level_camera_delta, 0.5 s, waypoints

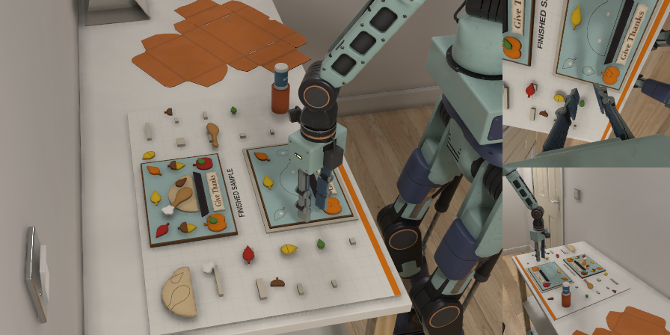R 116 947 964, 1 100 0, 74 0 67, 36. Base. Camera 1018, 0 66 75, 100 1 0

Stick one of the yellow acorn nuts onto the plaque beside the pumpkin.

R450506437500424500501 B500500500
